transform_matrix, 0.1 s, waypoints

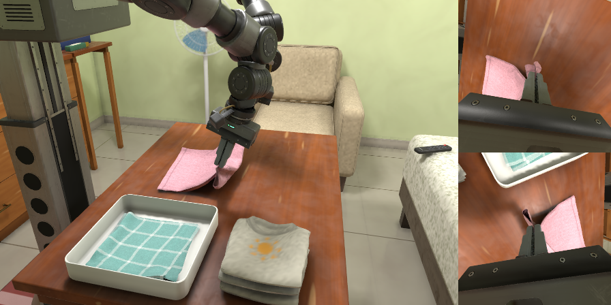R 494 -157 115, -32 0 -95, -93 16 32, 3. L 496 155 116, -32 8 -94, 94 18 -30, 3. Camera 677 -901 510, -19 88 -44, 98 21 0
right matrix: -0.150 -0.934 -0.324 0.494 -0.988 0.158 0.003 -0.157 0.048 0.321 -0.946 0.115; gripper: 0.003
left matrix: -0.144 0.936 -0.320 0.496 0.980 0.180 0.085 0.155 0.137 -0.301 -0.944 0.116; gripper: 0.003

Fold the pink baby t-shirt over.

right matrix: -0.153 -0.936 -0.318 0.506 -0.987 0.161 0.000 -0.157 0.052 0.314 -0.948 0.107; gripper: 0.001
left matrix: -0.149 0.938 -0.314 0.508 0.979 0.184 0.086 0.155 0.138 -0.295 -0.946 0.108; gripper: 0.001
